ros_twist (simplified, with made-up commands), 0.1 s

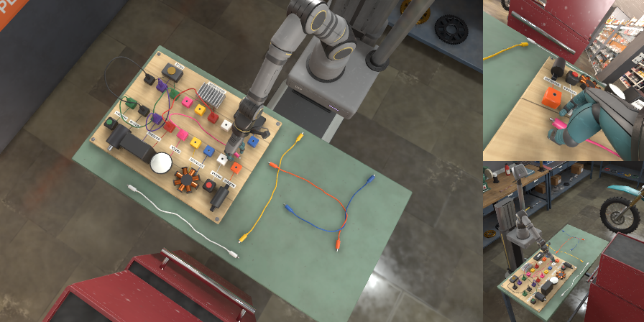R 539 -98 12, 6 20 -98, 95 -30 0, 18, tips 13 17 104, 13 58 105, 6 37 59. Base. Camera 787 75 1159, -20 -12 -97, -53 85 0

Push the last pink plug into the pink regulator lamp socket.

twist: {linear: {x: -0.001, y: -0.006, z: 0.011}, angular: {x: 0.48, y: -0.11, z: 0.00}}
gripper: {position: 0.021}
thumb: {thumb_x: 0.000, thumb_y: 0.015, thumb_z: -0.001}
index: {index_x: 0.000, index_y: 0.000, index_z: 0.000}
middle: {middle_x: 0.000, middle_y: -0.009, middle_z: 0.016}
cmd_vel: {linear: {x: 0.000, y: 0.000}, angular: {z: 0.00}}
